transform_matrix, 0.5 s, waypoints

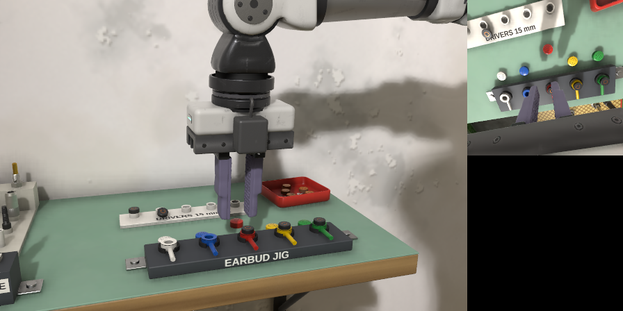R 638 94 52, 6 0 -100, -23 -97 -1, 22. Camera 224 342 240, 83 -49 -25, -51 -86 0
matrix: 0.971 -0.231 0.056 0.638 -0.231 -0.973 0.002 0.094 0.054 -0.015 -0.998 0.052; gripper: 0.022

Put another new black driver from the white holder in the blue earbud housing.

matrix: 0.938 -0.099 0.332 0.732 -0.107 -0.994 0.007 0.135 0.330 -0.042 -0.943 0.045
